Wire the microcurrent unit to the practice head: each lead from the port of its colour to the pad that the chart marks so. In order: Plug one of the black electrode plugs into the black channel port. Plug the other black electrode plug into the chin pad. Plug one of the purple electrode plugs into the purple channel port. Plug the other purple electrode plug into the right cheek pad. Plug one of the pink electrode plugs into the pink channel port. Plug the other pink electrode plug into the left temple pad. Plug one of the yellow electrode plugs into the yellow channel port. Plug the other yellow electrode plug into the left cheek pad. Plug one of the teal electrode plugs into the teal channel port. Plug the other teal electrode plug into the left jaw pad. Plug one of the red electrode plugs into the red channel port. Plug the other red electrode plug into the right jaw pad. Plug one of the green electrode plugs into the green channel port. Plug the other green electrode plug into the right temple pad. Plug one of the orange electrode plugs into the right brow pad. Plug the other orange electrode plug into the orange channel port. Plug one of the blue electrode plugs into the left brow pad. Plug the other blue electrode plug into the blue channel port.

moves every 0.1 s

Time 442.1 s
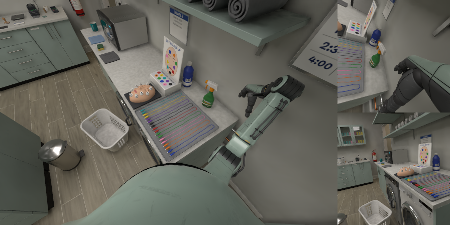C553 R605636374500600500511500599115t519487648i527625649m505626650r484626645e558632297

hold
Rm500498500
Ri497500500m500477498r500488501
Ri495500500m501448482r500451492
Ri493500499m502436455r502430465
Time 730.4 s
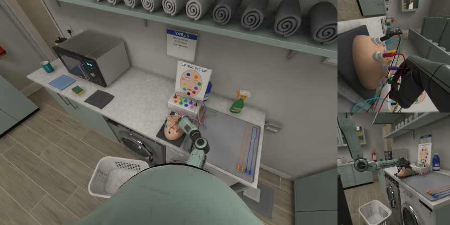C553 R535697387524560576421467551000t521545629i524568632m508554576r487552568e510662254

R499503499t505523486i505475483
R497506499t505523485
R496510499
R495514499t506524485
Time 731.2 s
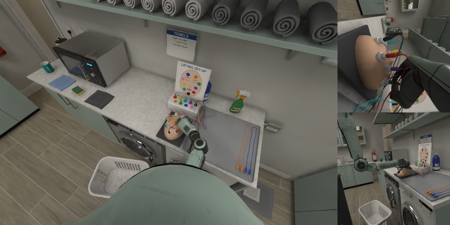C552 R534699388524559577421466551000t518546628i524569633m508554576r487552568e509662255

hold
hold
R498505499
R500501499
R500499499
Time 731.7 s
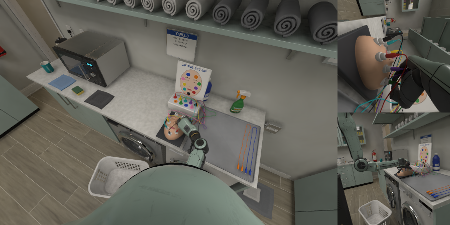C553 R535699387524560576421467551000t519546629i525569633m508554576r487552568e509662254

R500498499
R500498499
hold
Ri505475482
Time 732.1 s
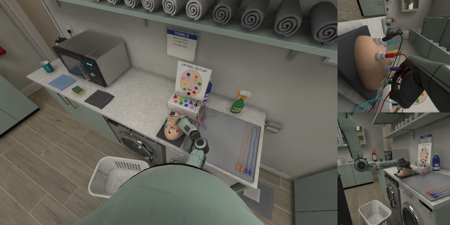C553 R535699387524560576421467551000t519545629i525568633m508554576r487552568e509662253

hold
hold
R500500499t505517490i504481487m500500503r500499502
R499501499t503505496i501494494m500498508r500497507
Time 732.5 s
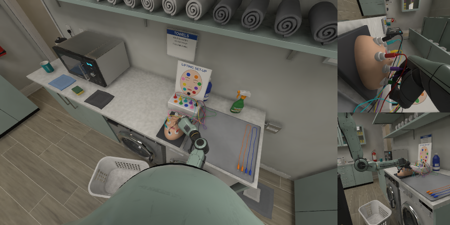C553 R535699387524560576421467551000t520545629i524568633m508554577r487551568e510662253

Rt503495499i500504497m500500509r500498508
R500499498t503494500i500506498m500500508r500499507
R504487498t502494500i499506499m500500506r500499506
R509473497t500497501i499503501
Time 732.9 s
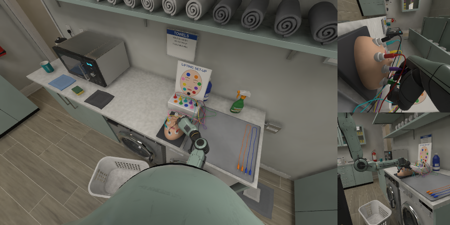C553 R536696386524560576421467551004t523540628i524573630m508553587r487549578e510662253

R515464494497500500500m500500502r500500502
R522461489493499500500i500499500
R531470481490498500500t500501500
R539484474487498500500
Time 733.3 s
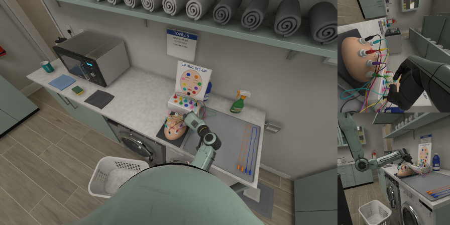C553 R545682381523567571420472552005t522539629i524574631m508552589r487549580e512661256

R542496470486498500500
R542502468485498500500
R541507468485498500500
R541510468485498500500
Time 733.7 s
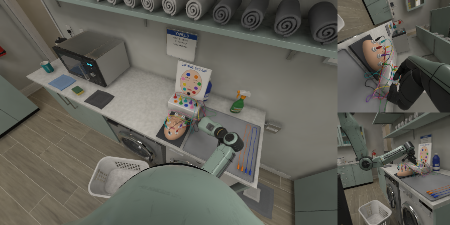C553 R563682366521580556418483554005t522540629i524574630m508552589r487549580e521660261

R540511468485497500500
R540513468485497500500
R540514468485498500500
R539515468485498500500
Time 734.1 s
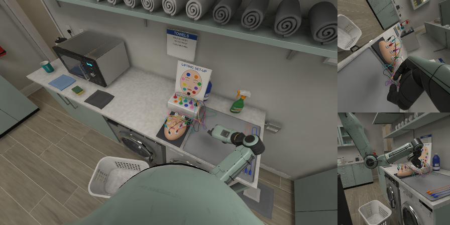C553 R581688351519590539416494554005t522540629i524574630m508552589r487549580e532657266

R538517469485498500500
R538518469485498500500
R538518469485498500500
R537519469485497500500
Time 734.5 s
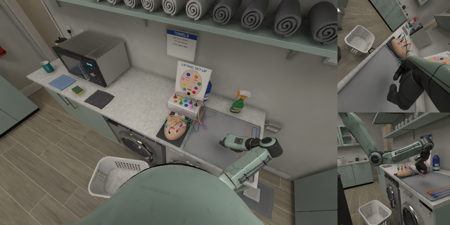C553 R598696336517597519414505551005t522540629i524574630m508552589r487549580e544652270

R537520470485497500500
R536521471485498500500
R530523477487498499500
R523523484490498499500
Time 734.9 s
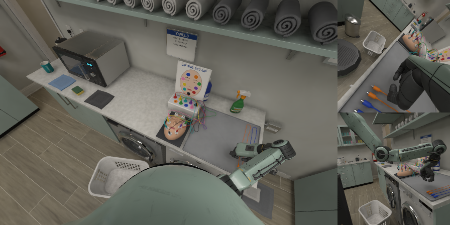C553 R613706323517599500412515545005t522540629i524574630m508552589r487549580e557644274

R513515492
R504506498
hold
hold
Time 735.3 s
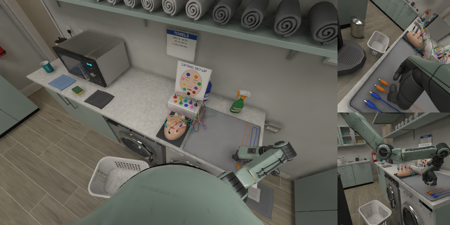C553 R616710321517598496412517544005t522540629i524574630m508552589r487549580e560642275

hold
hold
R498508498499498500500t500498500i500501500
R496517496499496500500
